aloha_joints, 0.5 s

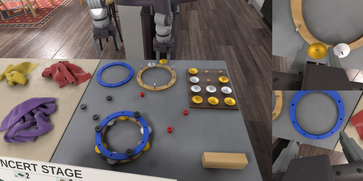R joints 9 27 35 119 -12 -2 -23, 314 -227 150, 0 1 -100, 43 -90 -1, 94. L joints -37 46 42 103 1 -11 36, 267 37 46, 0 0 -100, 1 -100 0, 41. Torso joints 798. Base. Camera 1015 57 592, -68 -17 -71, -14 98 -10
[-0.638, 0.803, 0.738, 1.796, 0.018, -0.199, 0.631, 0.44, 0.153, 0.474, 0.614, 2.083, -0.209, -0.028, -0.393, 1.00, 0.798, 0.000, 0.000, 0.000]

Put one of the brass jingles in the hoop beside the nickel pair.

[-0.638, 0.880, 0.744, 1.730, 0.018, -0.212, 0.632, 0.60, 0.153, 0.474, 0.614, 2.083, -0.209, -0.028, -0.393, 1.00, 0.798, 0.000, 0.000, 0.000]
